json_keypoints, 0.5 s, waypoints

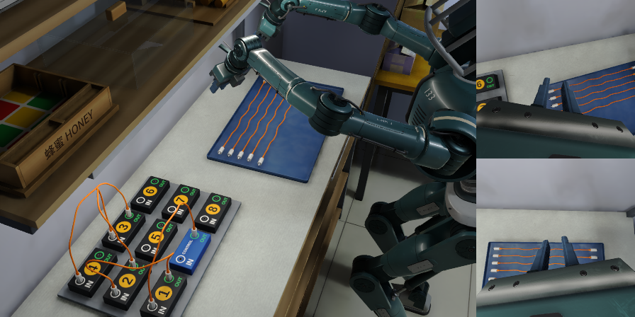R 717 -148 1072, 56 6 -82, 23 -97 9, 24. L 708 144 1073, 53 -20 -82, -42 -91 -6, 24. Base. Camera 160 1294 1882, 29 -70 -65, -92 -39 0
{"right": {"points": [649.7, -155.4, 1170.5, 712.3, -126.6, 1069.8, 722.7, -169.4, 1073.7]}, "left": {"points": [644.4, 167.2, 1171.7, 699.1, 124.0, 1071.6, 717.4, 163.6, 1074.0]}, "base": [0.0, 0.0, 0.000]}

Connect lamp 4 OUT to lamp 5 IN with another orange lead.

{"right": {"points": [616.0, -191.6, 1096.7, 637.7, -190.1, 976.6, 663.2, -224.1, 988.9]}, "left": {"points": [607.0, 122.7, 1099.3, 623.8, 113.6, 978.8, 653.0, 144.5, 988.4]}, "base": [0.0, 0.1, 0.000]}
